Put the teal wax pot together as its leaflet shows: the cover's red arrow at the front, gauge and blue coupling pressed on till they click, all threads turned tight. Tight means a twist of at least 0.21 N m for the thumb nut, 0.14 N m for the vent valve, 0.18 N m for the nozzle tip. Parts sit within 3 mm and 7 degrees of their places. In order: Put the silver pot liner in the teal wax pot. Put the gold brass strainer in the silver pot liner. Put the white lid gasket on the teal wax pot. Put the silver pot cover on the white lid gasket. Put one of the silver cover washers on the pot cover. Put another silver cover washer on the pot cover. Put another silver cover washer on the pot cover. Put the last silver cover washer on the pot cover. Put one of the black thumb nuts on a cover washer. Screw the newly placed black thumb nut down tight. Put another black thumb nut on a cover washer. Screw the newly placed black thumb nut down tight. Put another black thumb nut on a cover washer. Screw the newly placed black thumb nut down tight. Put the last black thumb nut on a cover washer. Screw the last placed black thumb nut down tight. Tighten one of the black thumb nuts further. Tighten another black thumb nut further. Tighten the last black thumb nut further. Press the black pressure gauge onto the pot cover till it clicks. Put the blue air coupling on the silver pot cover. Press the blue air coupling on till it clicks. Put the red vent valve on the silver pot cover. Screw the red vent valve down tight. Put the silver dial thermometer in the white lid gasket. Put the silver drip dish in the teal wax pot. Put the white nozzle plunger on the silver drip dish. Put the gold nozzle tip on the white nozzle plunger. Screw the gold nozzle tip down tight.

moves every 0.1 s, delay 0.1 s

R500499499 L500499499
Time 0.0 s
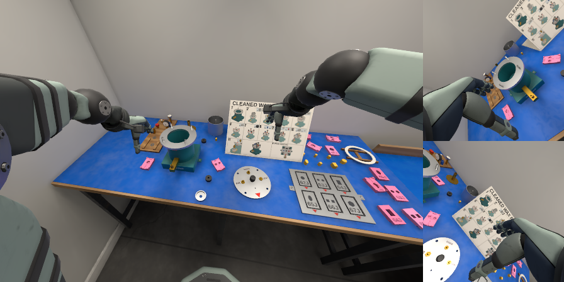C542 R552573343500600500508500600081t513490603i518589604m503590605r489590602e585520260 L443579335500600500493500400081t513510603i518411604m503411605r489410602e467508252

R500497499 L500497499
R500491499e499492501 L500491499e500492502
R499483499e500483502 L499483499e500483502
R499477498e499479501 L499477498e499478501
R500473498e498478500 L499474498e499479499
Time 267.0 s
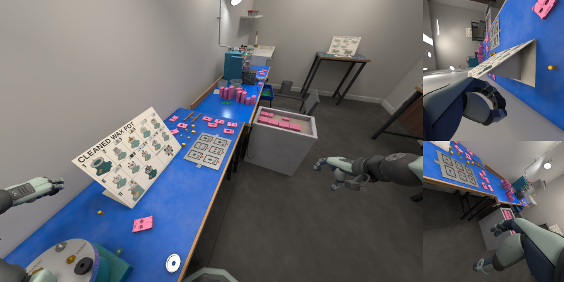C542 R599606316502600500491501600064t513501605i520578606m506578606r492534556e625558231 L365609306458579544433506426024t512479605i521442605m505443605r491464547e402525261

L515474496500487500500t503482495i498509498m500508498
L510483497500492500500t504480494i498510497m500508497
L504492498500496500500t503486496i498507498m500506498
hold
hold
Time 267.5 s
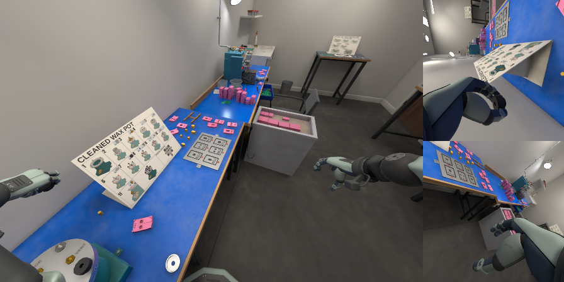C542 R598606316501600500491501600064t513501605i520578606m506578606r492534556e625558231 L371599304451579537447506415024t513479605i520442605m505443605r491464547e418515262

hold
hold
hold
R500497499e500496500 L500497499e500496499
R500490499e500490500 L499491499e500490499
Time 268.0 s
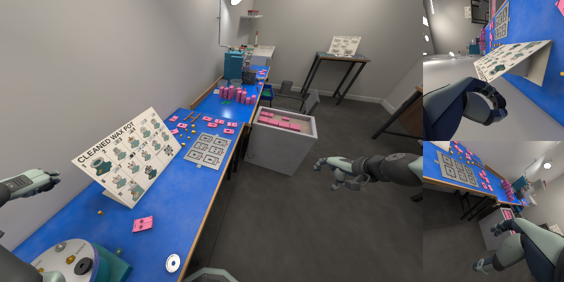C542 R598606316501600500491501600064t513501605i520578606m506578606r492534556e625558230 L371599304451579537447506415024t513479605i520442605m505443605r491464547e418515262

R500483498e500483500 L499483499e501483499
R499478498e500479500 L500477499e502479500
R499477499e500477501 L500477499e502478500
R500480499e500479501 L500481499t500485496e500480501
R500487499e500485500 L500487499e498485502
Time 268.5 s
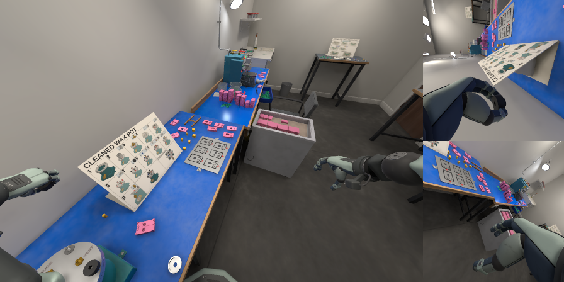C542 R598605316501600500491501600064t513501605i520578606m506578606r492534556e625559231 L371598304451579537447506415024t513479605i520442605m505443605r491464547e419515261

hold
hold
hold
hold
hold
B500499501
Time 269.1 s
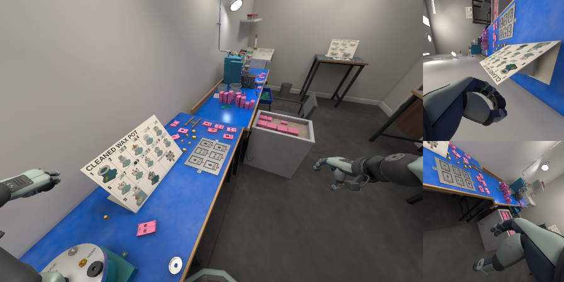C542 R598606316501600500491501600064t513501605i520578606m506578606r492534556e625558230 L371599304451579537447506415024t512479604i520442605m505443605r491464547e418514261

B502495507
B505489517
B507483528
B509477537
B512471546
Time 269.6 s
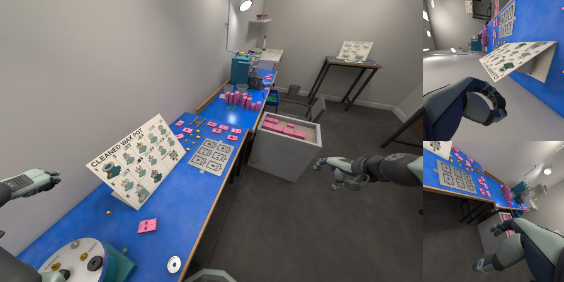C542 R599606317502600500491501600064t513501605i520578606m506578606r492534556e625558228 L371599304451579537447507415024t512479604i520442605m505443605r491464547e418514262

B515466554
B517462560
B519458567
B521456572
B522453576
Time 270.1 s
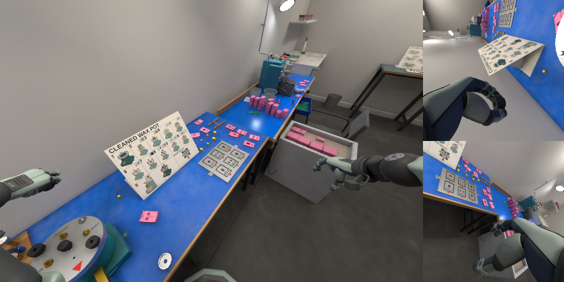C542 R598606317502600500491500600064t513501605i520578606m506578606r492534556e623558227 L371599304451579537447507415024t512479604i520442605m505443605r491464547e417514263

B522452577
B522452578
B522452577
B522454575
B521456572
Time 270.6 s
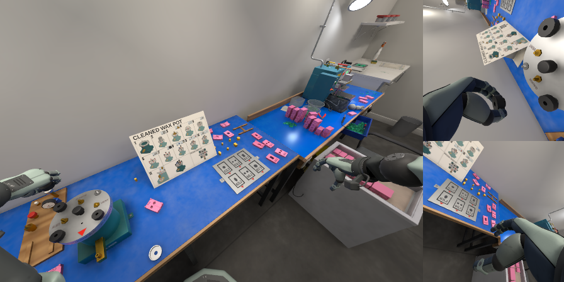C542 R598606317501600500491501600064t513501605i520578606m506578606r492534556e622558227 L371599304451579537447506415024t512479604i520442605m505443605r491464547e416514263

B519458568
B517461562
L498500498 B515466555
B513471547
B510476538
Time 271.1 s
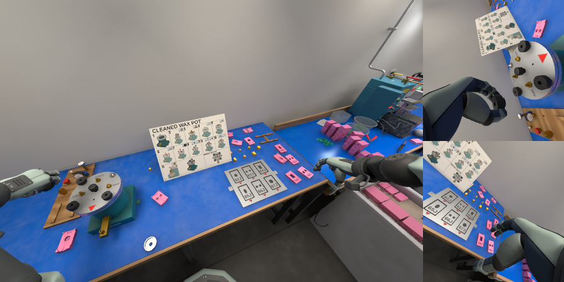C542 R598606316501600500491501600064t513501605i520578606m506578606r492534556e623558228 L371599304451579537447506415024t512479604i520442605m505443605r491464547e416514262

B507481529
B505488519
B503495509
hold
hold
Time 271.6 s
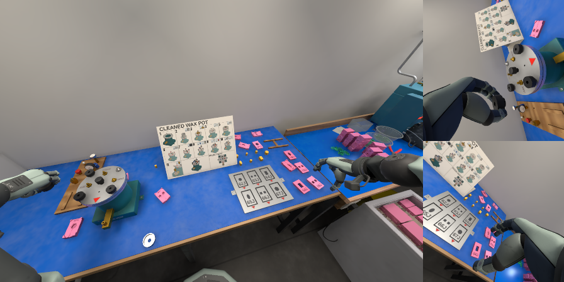C542 R598606316501600500491501600064t513501605i520578606m506578606r492534556e624558230 L371599304451579537447506415024t512479604i520442605m505443605r491464547e417514261

hold
hold
hold
hold
Le499497491
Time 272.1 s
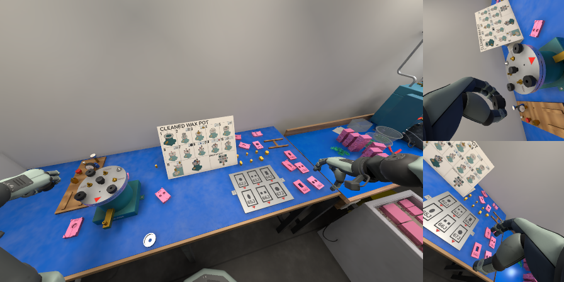C542 R598606316501600500491501600064t513501605i520578606m506578606r492534556e625558230 L371599304451579537447506415024t512479604i520442605m505443605r491464547e418514261

Le497495484
L500499499e498495484
L503501503500498500500e504498500
L508504509500494500500e511500514
L514509518499490499500e520501524
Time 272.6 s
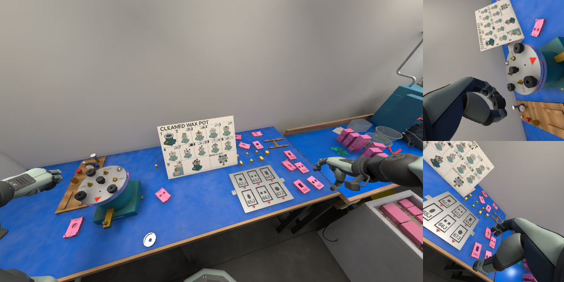C542 R598606317502600500491500600064t513501605i520578606m506578606r492534556e625558231 L372600306450579536449507414024t512479604i520442605m505443605r491464547e418513257

L519512525499486499500
L521514529499483499500
L523514530500483499500t502486497
L524515531500482499500t502485496
L523515531500482499500t502483495i499509498m500508497
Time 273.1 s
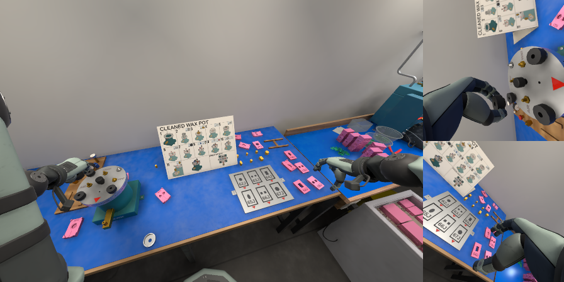C542 R598606316502600500491501600064t513501605i520578606m506578606r492534556e625558230 L382607320444581519476506403024t512479605i520442605m505443605r491464547e436515274

L523515531500482499500t502485496i499508498m500507497
L523515531500482498500t502483495i499509498e554527518
L522515530501484498500t502481495i499510498m500508497e534519509
L518514525502485499500t502480494e519513506
L511512517501489499500t501486496i499508498m501506498e509509506
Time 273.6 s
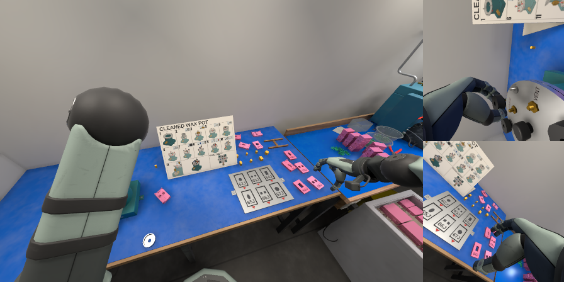C542 R598606316501600500491501600064t513501605i520578606m506578606r492534556e624558230 L394616337443582500508505400024t513479604i520442605m505443605r491464547e465528287

L505509509501493499500e502507505
L502505504e500504503
Li499507498m500506498
hold
hold
hold
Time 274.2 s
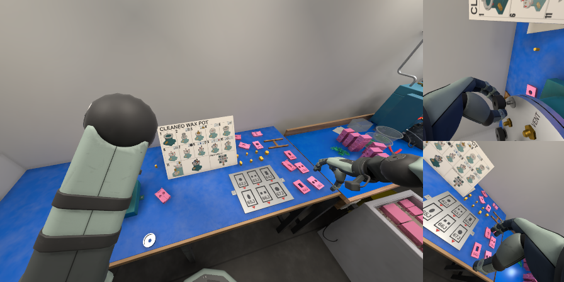C542 R598606316501600500491501600064t513501605i520578606m506578606r492534556e625559230 L397619341444583496517506402024t512479604i520443605m506443605r491464547e467531289

hold
L496500498
Lt503485496
L497500498
hold
hold
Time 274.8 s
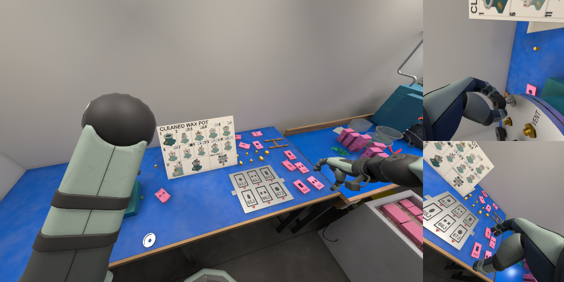C542 R598606316501600500491501600064t513501605i520578606m506578606r492534556e625559230 L397620341444583496517506402024t513479604i520442605m506443605r491464547e466531289

L499499499
L498500499
L497502500499500498500e491498501
L497504500e486496501
L498504499500500498500e488497501
L499504499e492499502
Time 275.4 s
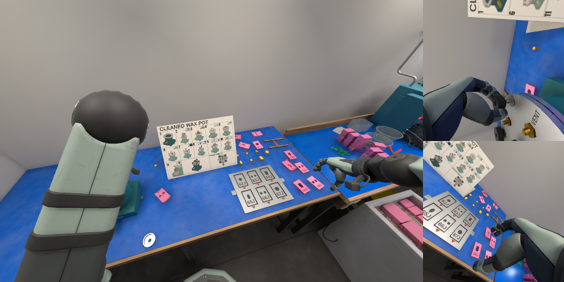C542 R598606316501600500491501600064t513501605i520578606m506578606r492534556e625558230 L396621341445584495517505402024t513479604i520442605m506443605r491464547e463530289

L499504499e496502503
L499504499
L499504499
hold
hold
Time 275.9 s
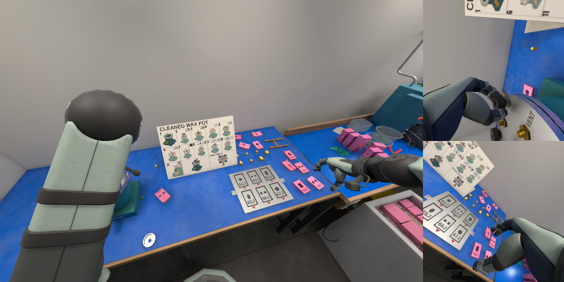C542 R598606316501600500491501600064t513501605i520578606m506578606r492534556e625559230 L396623341446584495517505402024t513479604i520442605m506443605r491464547e461531290

Lt500489498i499506499m500504499
Lt500496500i500502500m500502500
Lt500501500i500499500m500499500
L499501499
Lt500501500i500499500
Lt500501500i500499500m500499500
L499500499t500503500i500497500m500497500
Lt500507500i500493500m500492500r500501502
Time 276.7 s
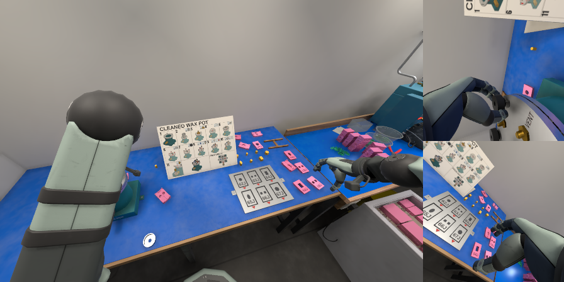C542 R598606316501600500491501600064t513501605i520578606m506578606r492534556e625559230 L396623341446584495517505402028t513482605i520440605m506441605r491464547e461531291

Lt500506500m500493500r500501504
Li500496500r500501504
Lm500499500r500501505
Lr500501504
L499499499500500499500r500501504
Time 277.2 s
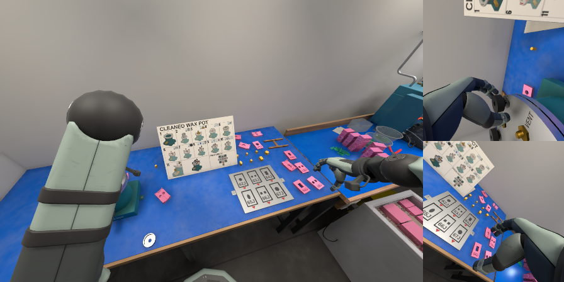C542 R598606316501600500491501600064t513501605i520578606m506578606r492534556e625559230 L396623341446584495517505402041t513488605i520434605m506434605r491465551e461531291

L498499499501500495500
L498499499501500490500
L497499499501500486500
L496499498501501484500
L497498499502501483500
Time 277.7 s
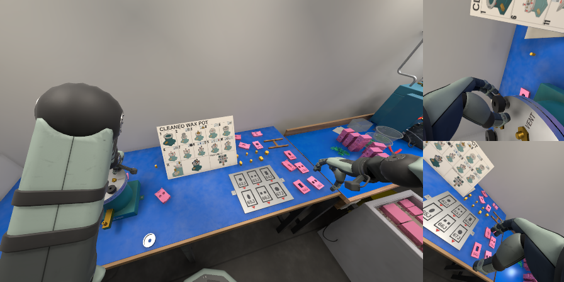C542 R598606316501600500491501600064t513501605i520578606m506578606r492534556e625559230 L396623341458591496518504402041t513488605i520434605m506434605r491466555e453527289

L498498499502500483500
L498499499502500483500
L497499499502501484500
L497499499501501485500
L497499499501500488500
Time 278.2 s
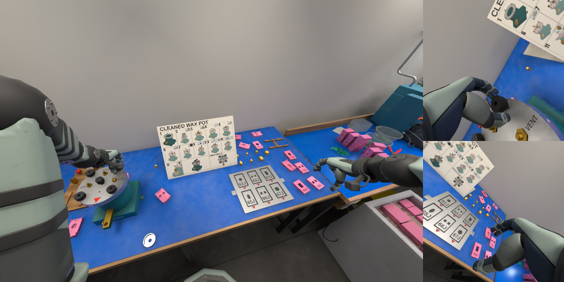C542 R598606316501600500491501600064t513501605i520578606m506578606r492534556e625559230 L396623341488599500517502401041t513488605i520434605m506434605r491466555e434523283

L499499498501500493500
hold
hold
L500500499
hold
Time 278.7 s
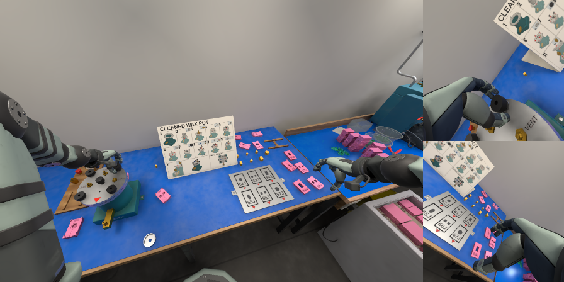C542 R598606316501600500491501600064t513501605i520578606m506578606r492534556e625559230 L396623341500600501517501401041t513488605i520434605m506434605r491466555e427523281

hold
Lt500496500i500504500m500503500
L500499498t500495500i500505500m500505500
hold
Lt499495500i500505500m500505500
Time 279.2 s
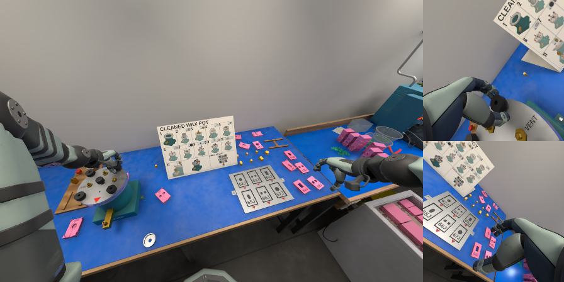C542 R598606316502600500491501600064t513501605i520578606m506578606r492534556e625559230 L397623341500600501517500401037t513486605i520437605m506436605r491466555e427523281

L500500499t499495500i500505500m500505500
Lt500495500i500505500m500505500
L500501499t500495500i499500500m500499500
Lt500498500i499501500m500501500
Lt501491498i499504499m499504499r500500499
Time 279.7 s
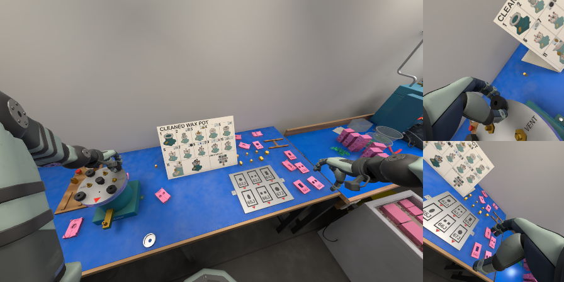C542 R598606316501600500491501600064t513501605i520578606m506578606r492534556e625559230 L397623341500600501517501401027t512480605i520441606m506441606r491466555e427523281

Lt501485496i499509498m499509497r500500497
L499500499500504500500t502482494i499511497m499511496
L499500499500522500500
L498500499500542500500t502482494i499510497r500500498
L498500499500552499500i499509498m500510497r500500498
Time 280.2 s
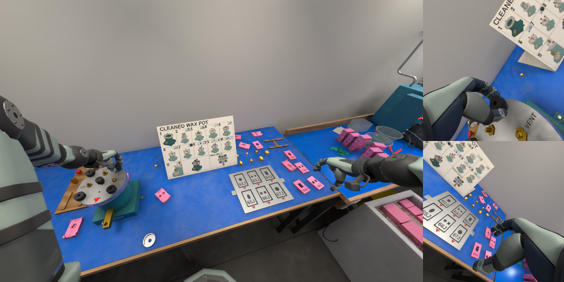C542 R598606316501600500491501600064t513501605i520578606m506578606r492534556e625559230 L396623341500600500502500400023t513478604i520443605m504442605r491466552e423524281

L498500499500553499500r500500498
L499500499500553500500
L500499499500552500500t498482495r500499498
L500499499500545500500
L500500499500537500500
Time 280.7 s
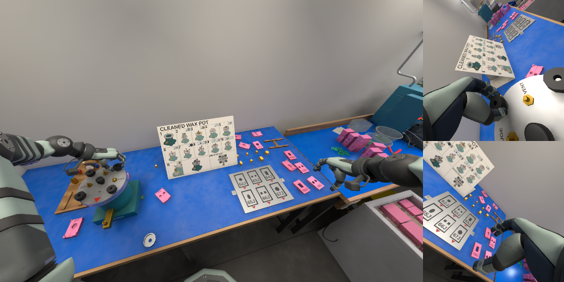C542 R598606316501600500491500600064t513501605i520578606m506578606r492534556e625559230 L397624340500600499416500445023t514478604i520443605m504442605r491466550e404542283

L499500499500534500500m501509497r500499498
L498499499500535500500e484538500
L497499498500535500500e495525503
L499499498500537499500t498484495i498511497m500511496r500499499
L499500498500543500500e517523521
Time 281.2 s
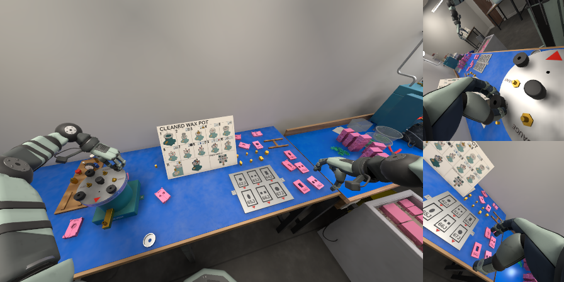C542 R598606316501600500491501600064t513501605i520578606m506578606r492534556e625558230 L396624340499600500401499513023t513477604i521442605m505440606r491464547e395561285

L499500498499546500500e525515525
L500500498499530500500
hold
L500499498500501500500
hold
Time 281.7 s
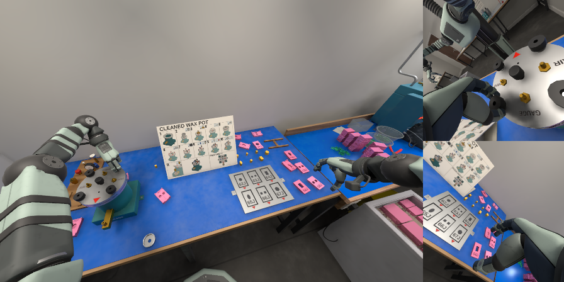C542 R598606316501600499491501600064t513501605i520578606m506578606r492534556e625559229 L395624340499600499425500566023t510477604i520443605m505440605r491464547e401568292

Lt503483495i499509498m500512496
Lt503487496i499507498m500509497
Lt501496499i500502499m500503499
Lt499500500i499500500m500499500
Lt500501500i500499500
Li500499500m500499500
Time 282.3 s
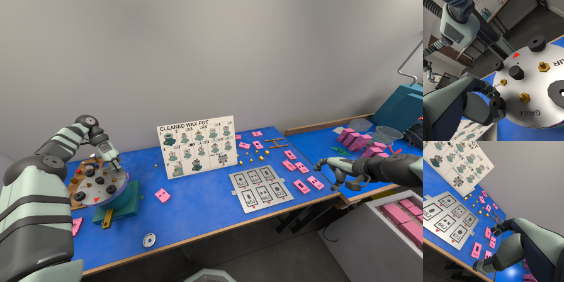C542 R598606316501600500491501600064t513501605i520578606m506578606r492534556e625559230 L396624340500600499425500566026t509479604i520442605m505439606r491464547e402568292

Lt501501500i500499500
Lt500503500i500497500m500497500
Lt501508500i500494500m500493500r500501502
Lt502510500i500491500m500491499r500502505
Lt502512500i500489500m500490500r500502506
Lt502512500i500488500m500490500r500502506
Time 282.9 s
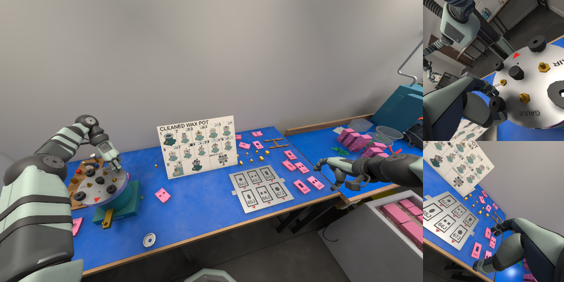C542 R598606316502600500491501600064t513501605i520578606m506578606r492534556e625558230 L396624340500600499425500566038t510485604i520436605m505432606r491465548e402568292

Lt501510500i500490500m500491500
Lt501507500m500495500r500500503
Lm500499500
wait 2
L501499498
L506498495e501491499
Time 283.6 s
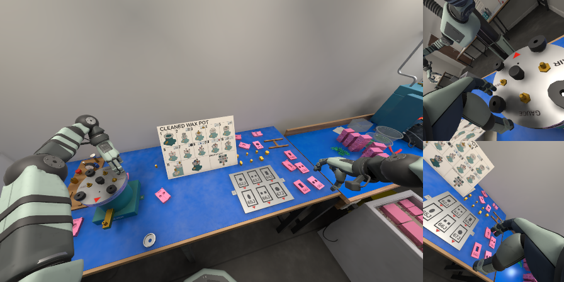C542 R598606316502600500491501600064t513501605i520578606m506578606r492534556e625559230 L396624340500600499425500566064t512499604i520423605m505422606r491466555e402568292

L512497492e500480496
L513497490501501501500
L512498490
L511499496500500500500
L511500501
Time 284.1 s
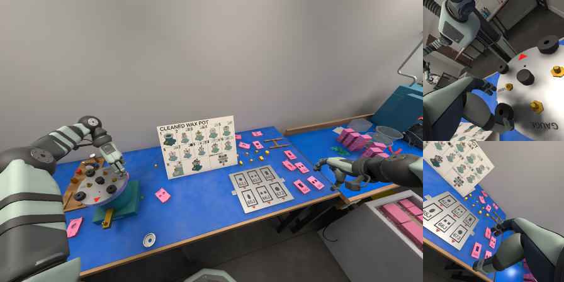C542 R598606316501600500491501600064t513501605i520578606m506578606r492534556e625559230 L401623337499600500425499566066t513502604i520423605m505422606r491466555e402559291

L512500500t498494501
L514499496t497492501
L512499491t498490501
L508500487t501488501
L503500485t504489501
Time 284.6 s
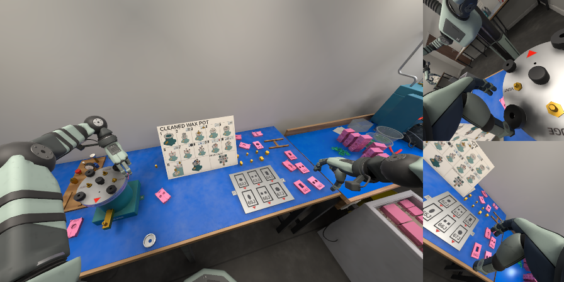C542 R598606316502600499491501600064t513501605i520578606m506578606r492534556e625559229 L406623336499600500425500566069t508504603i520423605m505422606r491466555e404556290

L497500485t507490501
L491500488t509494501
L488501492t509499501
L486502497t509504501
L486501502t507508501
